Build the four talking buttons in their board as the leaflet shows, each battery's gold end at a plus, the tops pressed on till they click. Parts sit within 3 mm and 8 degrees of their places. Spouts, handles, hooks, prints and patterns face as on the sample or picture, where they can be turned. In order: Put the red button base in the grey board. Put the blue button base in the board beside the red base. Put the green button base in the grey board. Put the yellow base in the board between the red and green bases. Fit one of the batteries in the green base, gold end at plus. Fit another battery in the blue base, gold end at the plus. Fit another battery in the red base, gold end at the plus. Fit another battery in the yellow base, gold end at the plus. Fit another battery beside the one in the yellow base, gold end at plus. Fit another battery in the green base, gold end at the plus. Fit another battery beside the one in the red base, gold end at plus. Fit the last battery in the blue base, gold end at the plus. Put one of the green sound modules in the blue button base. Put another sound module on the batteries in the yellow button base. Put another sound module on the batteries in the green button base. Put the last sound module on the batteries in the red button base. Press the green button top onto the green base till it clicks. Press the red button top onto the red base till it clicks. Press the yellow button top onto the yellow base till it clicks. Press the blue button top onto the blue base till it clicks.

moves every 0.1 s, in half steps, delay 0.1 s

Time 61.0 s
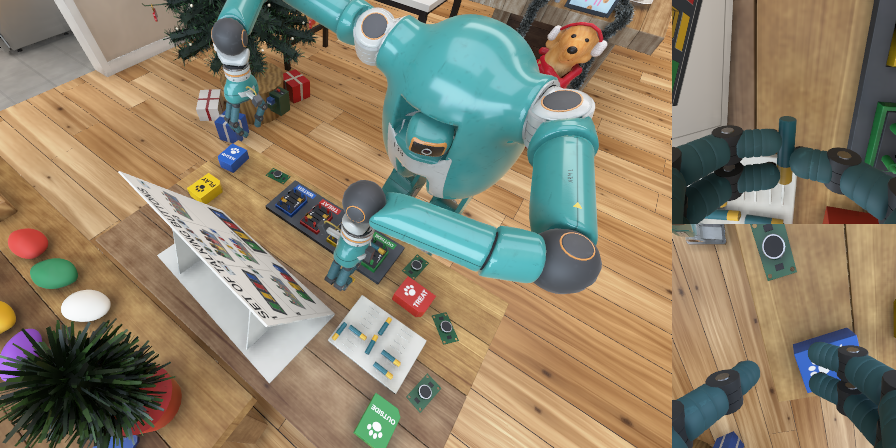C555 R446648433500600500428500430032t500475645i512524647m488525647e463582505 L509662334494599489562512578005t500512630i512490631m488490631e579603306

L440494616
L440500616497500499500
L441502618497500499500
L439498619
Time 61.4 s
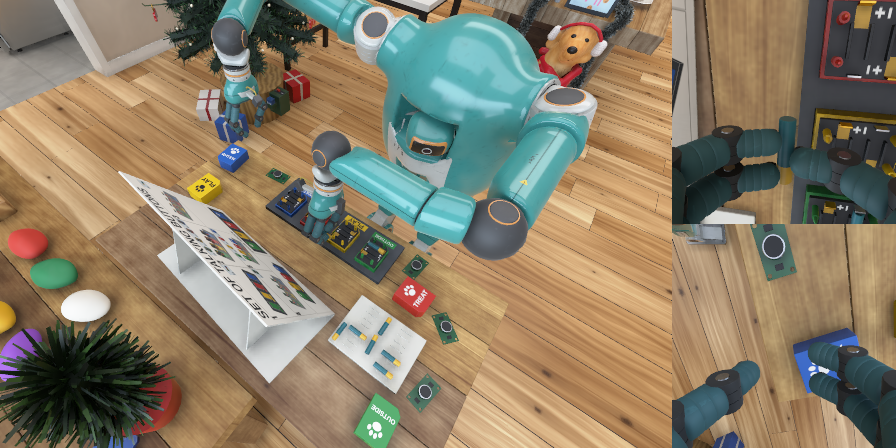C555 R446649433500600500428500430032t500475645i512524647m488525647e463582505 L497661359496599485562514577005t500512630i512490631m488490631e558602321

L440498616497500499500
L442500615496500500500
L445502612496500500500
L459512584
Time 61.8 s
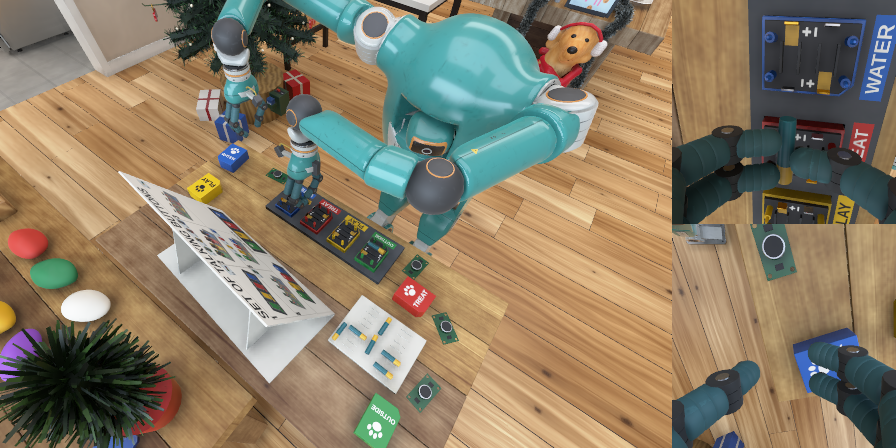C555 R446648433500600500428500430032t500475645i512524647m488525647e463582505 L484661384496598482562517577005t500512630i512490631m488490631e541601343

L474520552498500501500
L488514522
L496504506
hold
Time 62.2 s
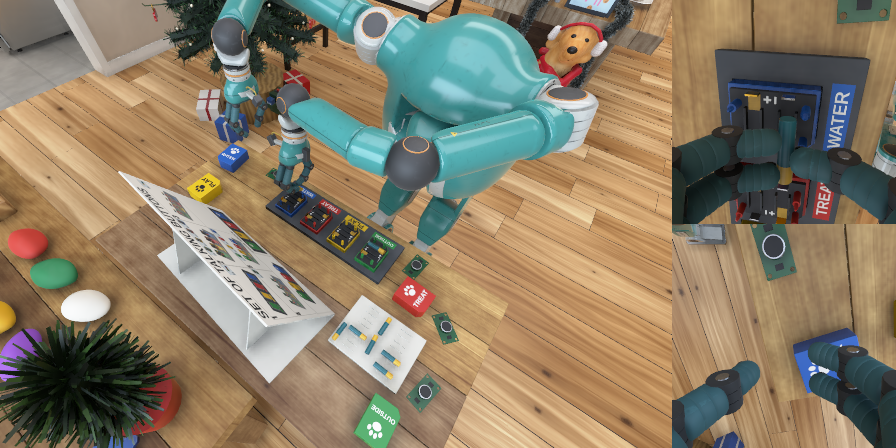C555 R446648433500600500428500430032t500475645i512524647m488525647e463582505 L481664391496598481562517577005t500512630i512490631m488490631e538603351

hold
hold
L498514496
L499526492
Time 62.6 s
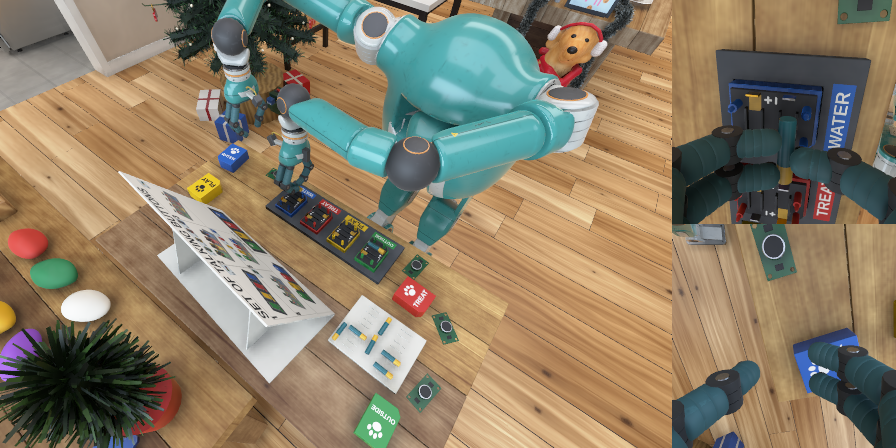C555 R446648433500600500428500430032t500475645i512524647m488525647e463582505 L480665391496598481562518577005t500512630i512490631m488490631e538603351

L500528494
L501522497
L500516500
L498510501
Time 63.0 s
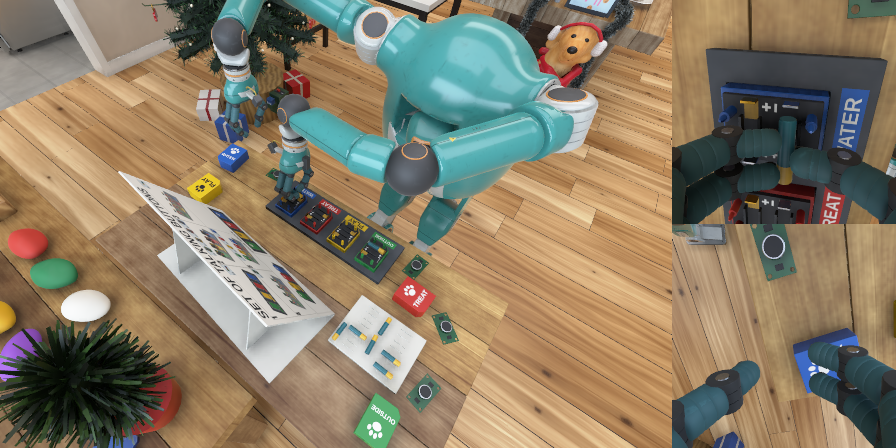C555 R446648433500600500428500430032t500475645i512524647m488525647e463582505 L480670390496598481562517577005t500512630i512490631m488490631e538606351

hold
L497502503
L499504503
L500508500
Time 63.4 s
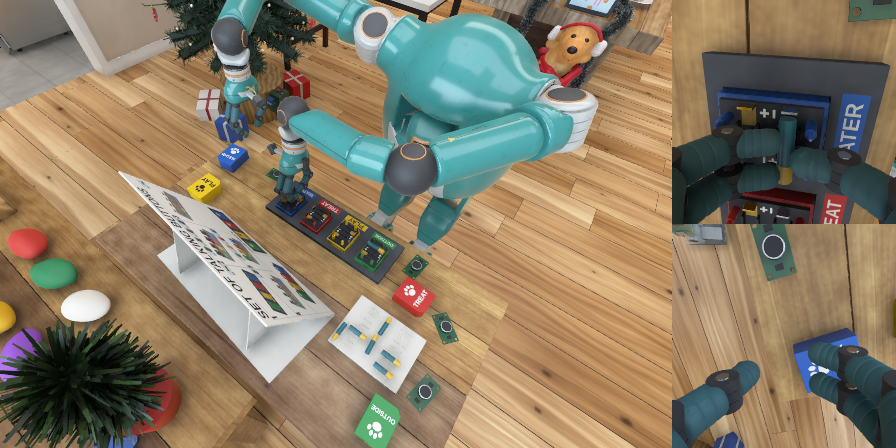C555 R446648433500600500428500430032t500475645i512524647m488525647e463582505 L480671390496598481562517577005t500512630i512490631m488490631e538606351

L502510499
L502510499
hold
L500506500
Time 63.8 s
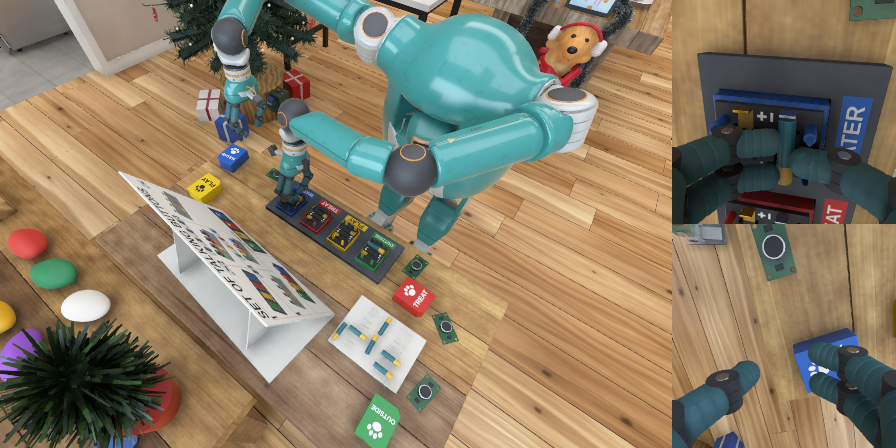C555 R446648433500600500428500430032t500475645i512524647m488525647e463582505 L480672390496598481562518577005t500512629i512490631m488490631e538607351

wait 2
L500502500t500498499i500502499m500502499
L500500500t500500501i500501500m500501500
L500496500t500502500i500498500m500498500
L500494500502500499500t500503500i500497500m500497500
L503490503509500505500t500503500i500496500m500496500
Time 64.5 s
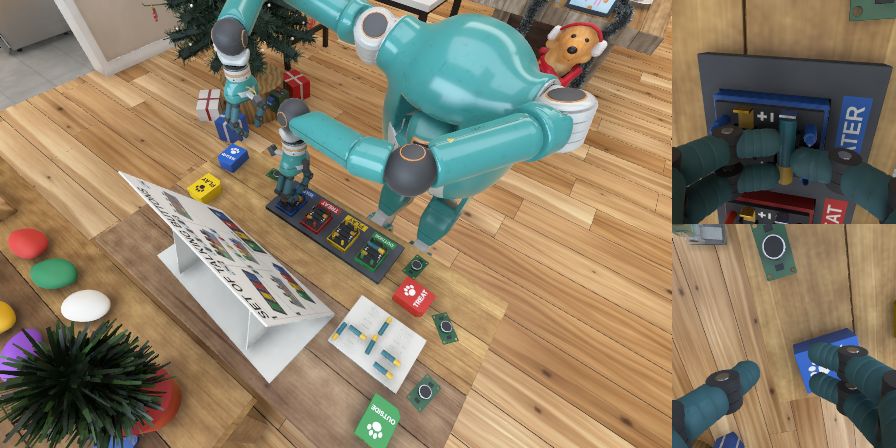C555 R446649433500600500428500430032t500475645i512524647m488525647e463582505 L480672390496598481562517577006t500513629i512490631m488490631e538607351

L507486506516498508500i500496500m500496500
L508488510519498503500
L510494513516500496500m500499500
L507502512508500494500
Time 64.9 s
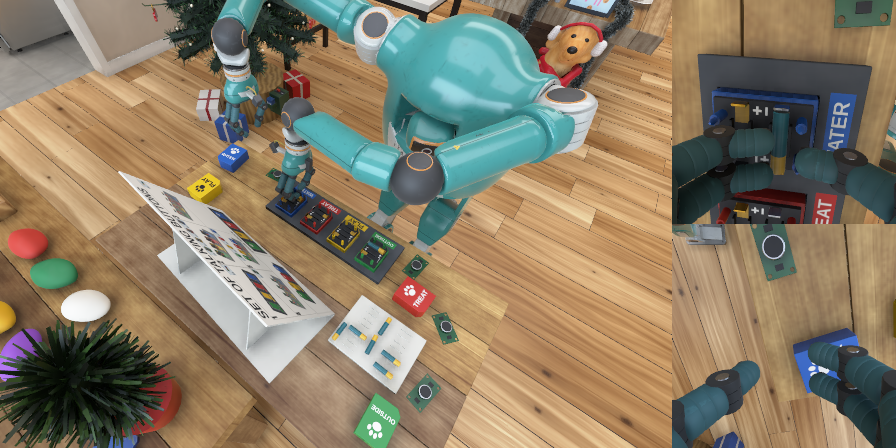C555 R446648433500600500428500430032t500475645i512524647m488525647e463582505 L482669392494599492561510579013t500515629i512486631m488486631e540608346

L502510506503500497500
L501516502
L499522498
L499530498
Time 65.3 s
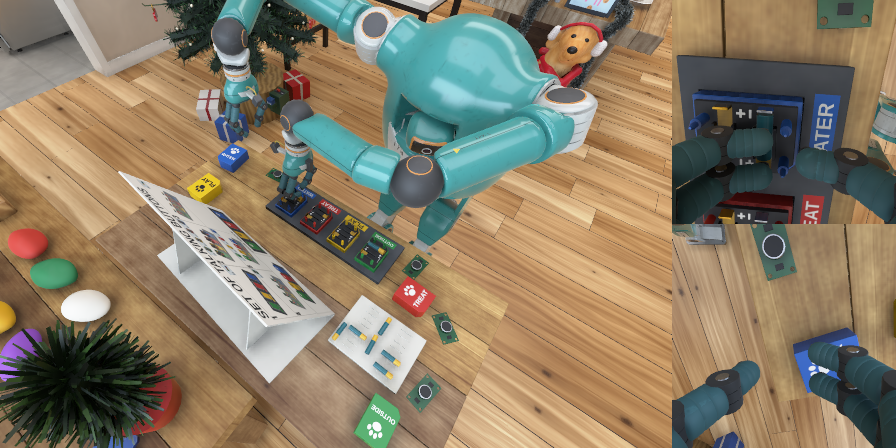C555 R446648433500600500428500430032t500475645i512524647m488525647e463582505 L482671393496600495561507579012t500516630i512486630m488487629e540609346

L499536498498500501500
L500532500m500497504
L503530501i500497505
Li500496507m500494508
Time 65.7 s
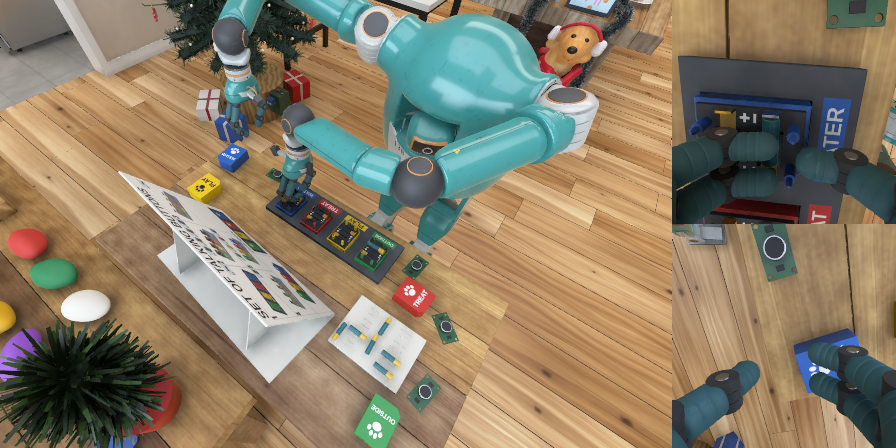C555 R446649433500600500428500430032t500475645i512524647m488525647e463582504 L481673392494600493561509579010t500516630i512489626m488489625e540609346

Li500495508
L503526503i500494509m500492510
L503512503i500493509m500491510
L503500501i500492510m500490511
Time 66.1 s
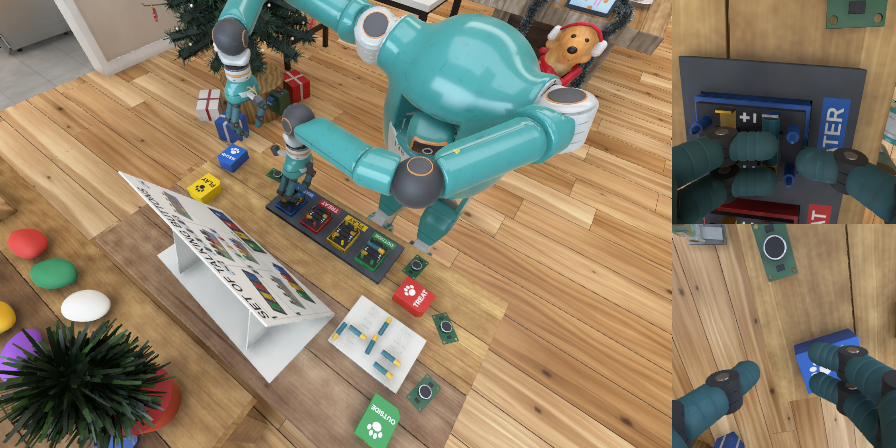C555 R447649433500600500428500430032t500475645i512524647m488525647e463582505 L482672393494600493561509579011t500516630i512487629m488488628e540609346

L500496500
L498492496i500494506m500492507
L498480496i500495503
L500466494i500497501m500495502
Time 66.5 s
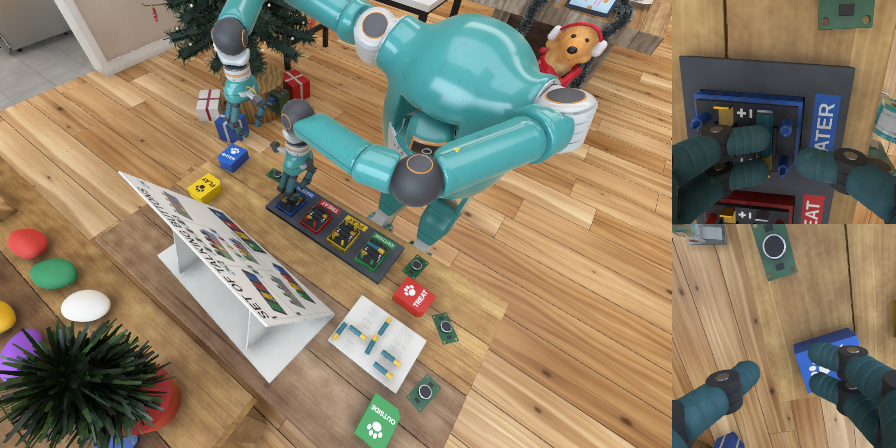C555 R446648433500600500428500430032t500475645i512524647m488525647e463582505 L482669393495600493561508579018t500516630i512481636m488481637e540607346

L506452482i500502496m500502496
L513444464i500505495m500506494
L526434433502500499500
L540432403e550474418
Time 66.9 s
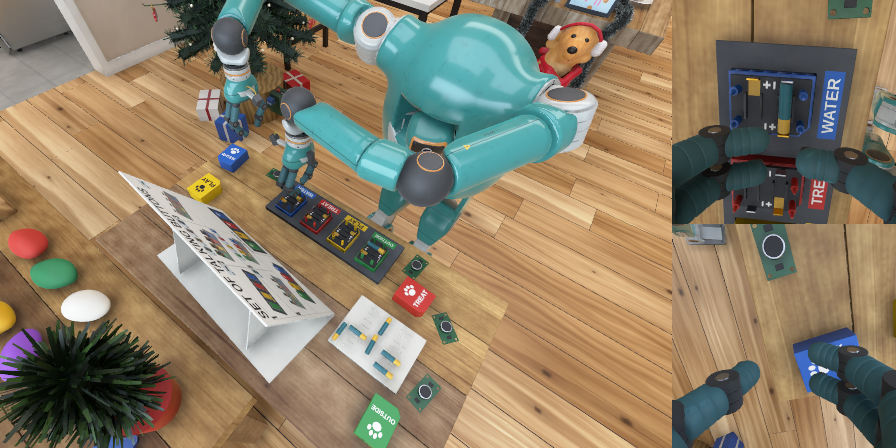C555 R446648433500600500428500430032t500475645i512524647m488525647e463582505 L485657385495600494561508579014t500516630i512485632m488484632e544601338

L544456388504502498500i500501499
L544488388503502497500
L544500388
L545502390501500497500
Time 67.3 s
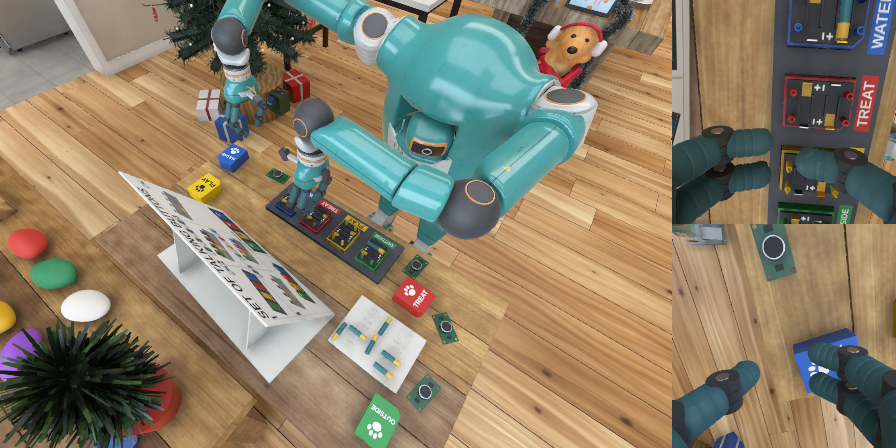C555 R446648433500600500428500430032t500475645i512524647m488525647e463582505 L494651361496600496562505579013t500516630i512485631m488485631e558600320

L546504387501500497500
L544504388501500497500
L545502390501500497500
L545504390501500497500
